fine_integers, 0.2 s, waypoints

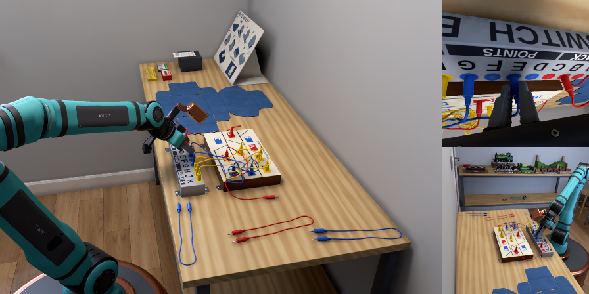R 460 175 868, 64 14 -76, -22 98 0, 11. Camera 20 -981 1604, 37 78 -51, 90 -43 1
45966,17472,86771,-2683,24146,945,1087

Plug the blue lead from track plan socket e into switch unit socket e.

46092,17483,85357,-2695,24317,905,10
